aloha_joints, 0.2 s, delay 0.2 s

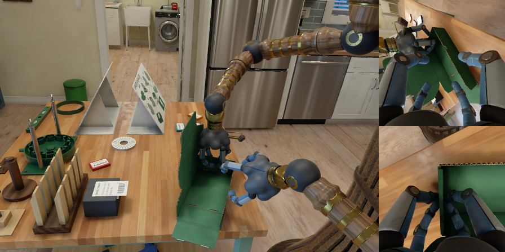R joints 50 73 -113 110 71 -76 35, 551 -186 41, -8 2 -100, 86 50 -6, 11, tips 0 -17 170, 14 2 170, 3 13 168, -14 -3 169. L joints 90 47 -121 137 49 -53 36, 489 49 159, 37 -69 -62, -85 3 -53, 106, tips 0 68 179, 56 0 179, 0 -58 179, -53 0 179. Torso joints 393. Base. Camera 663 789 748, 0 -88 -48, -100 -3 5
[1.570, 0.820, -2.118, 2.386, 0.851, -0.922, 0.632, 0.54, 0.000, 0.068, 0.179, 0.056, 0.000, 0.179, 0.000, -0.058, 0.179, -0.053, 0.000, 0.179, 0.867, 1.281, -1.979, 1.917, 1.232, -1.322, 0.619, 0.06, 0.000, -0.017, 0.170, 0.014, 0.002, 0.170, 0.003, 0.013, 0.168, -0.014, -0.003, 0.169, 0.393, 0.000, 0.000, 0.000]

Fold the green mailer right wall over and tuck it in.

[1.596, 0.671, -2.310, 2.455, 0.371, -1.058, 1.028, 0.35, 0.000, 0.047, 0.179, 0.035, 0.000, 0.179, 0.000, -0.037, 0.179, -0.034, 0.000, 0.179, 0.864, 1.274, -1.986, 1.907, 1.227, -1.318, 0.619, 0.00, 0.000, -0.011, 0.166, -0.001, -0.002, 0.161, -0.001, 0.001, 0.161, -0.001, 0.002, 0.161, 0.394, 0.000, 0.000, 0.000]
